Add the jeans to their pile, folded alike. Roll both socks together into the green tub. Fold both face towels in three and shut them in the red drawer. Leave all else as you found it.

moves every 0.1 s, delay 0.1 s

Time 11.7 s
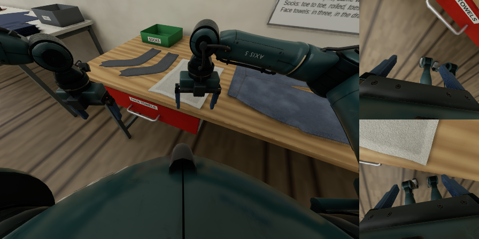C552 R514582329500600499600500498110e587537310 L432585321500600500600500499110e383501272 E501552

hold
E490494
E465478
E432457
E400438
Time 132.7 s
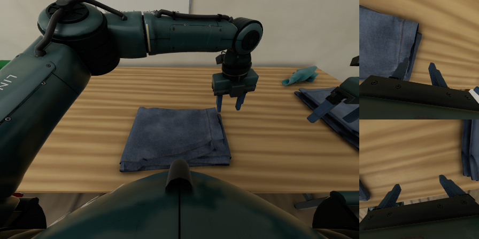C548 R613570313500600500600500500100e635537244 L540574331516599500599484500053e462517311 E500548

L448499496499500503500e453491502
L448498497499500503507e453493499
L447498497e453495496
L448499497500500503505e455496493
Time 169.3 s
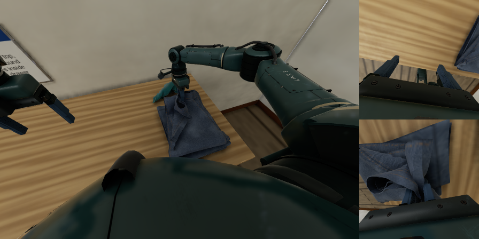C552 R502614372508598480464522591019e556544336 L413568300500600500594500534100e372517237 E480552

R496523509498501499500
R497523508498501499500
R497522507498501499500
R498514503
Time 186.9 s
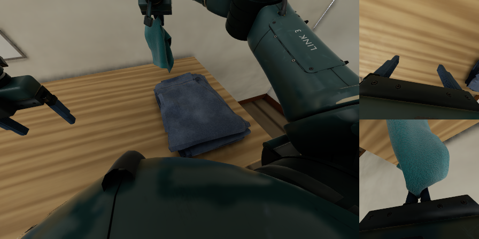C552 R479541417500571571400500500007e536514331 L413569300500600500594500534100e372517237 E480552

hold
hold
hold
hold
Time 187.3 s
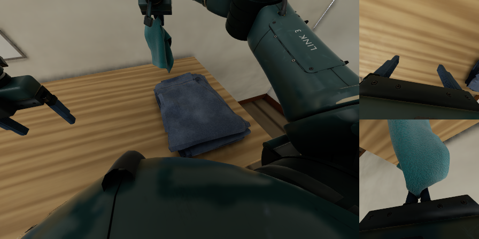C552 R479541417500571571400500500007e536514331 L413569300500600500594500534100e372517237 E480552

hold
hold
hold
hold
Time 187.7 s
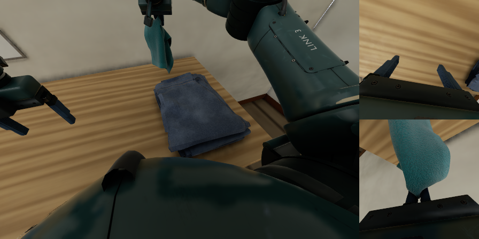C552 R479541417500571571400500500007e536514331 L413569300500600500594500534100e372517237 E480552

hold
hold
hold
hold
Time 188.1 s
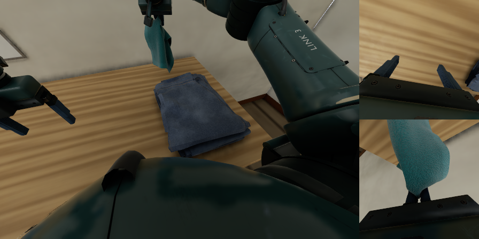C552 R479541417500571571400500500007e536514331 L413569300500600500594500534100e372517237 E480552

hold
hold
hold
hold
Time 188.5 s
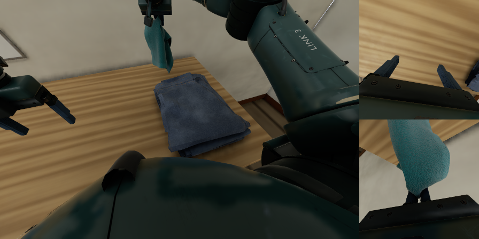C552 R479541417500571571400500500007e536514331 L413569300500600500594500534100e372517237 E480552

R500499500 L500499500
R500496500e500496500 L500496500e500497500
R500490500e500490500 L500491500e500491500
R500484499e501484500 L500485500e500484500
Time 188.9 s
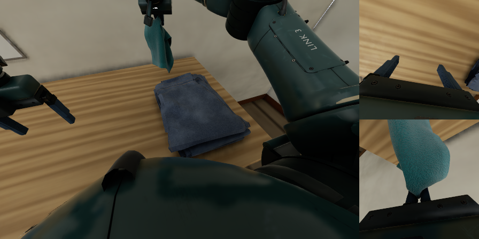C552 R479541418500571571400500500007e536515331 L413568300500600500594500534100e372518237 E480552

R500480499e500480500 L500480500e500480500
R500475500e499478499 L500475500e500478500
R500475500e499478499 L500475500e500478500
R500477500e500479500 L500477500e500479500
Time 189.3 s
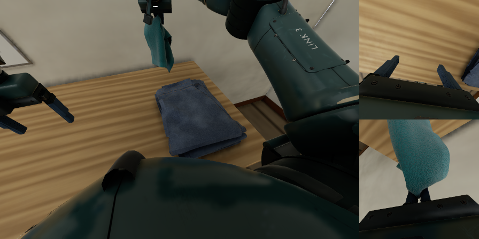C552 R479540417500571571400500500007e536515330 L413567300500600500594500534100e372518237 E480552

R500480500e500480500 L500480500e500480500
R500482500e500481500 L500482500e500481500
R500482500e500482500 L500482500e500482500
R500482500e500482500 L500482500e500482500
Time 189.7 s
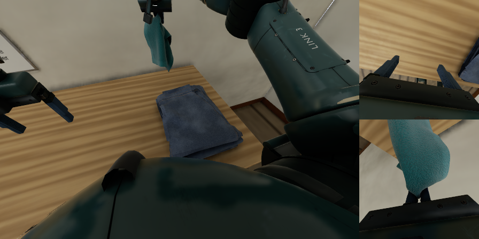C552 R479539417500571571400500500007e536514330 L413567300500600500594500534100e372518237 E480552

R500482500e500482500 L500482500e500482500
R500482500e500482501 L500483500e500482500
R500481500e500482501 L500482500e500482500
R500481500e500481500 L500481499e500481500
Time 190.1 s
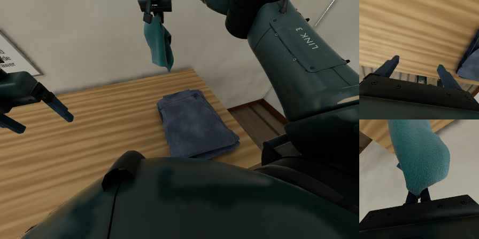C552 R479539417500571571400500500007e536513330 L413567300500600500594500534100e372517237 E480552

R500481500e500480500 L500480499e500481500
R500482500e501481500 L500482500e500481500
R500482500e501481501 L500482500e500481500
R500480500e500480501 L500481500e500480500
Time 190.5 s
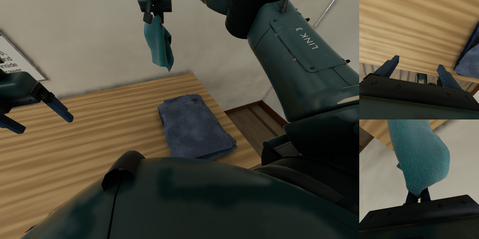C552 R479539417500571571400500500007e536514330 L413567300500600500594500534100e372518237 E480552

R500481500e501480501 L500481500e500480500
R500486500e502482501 L500486500e499482500
R500492500e502488501 L500492500e500488500
hold
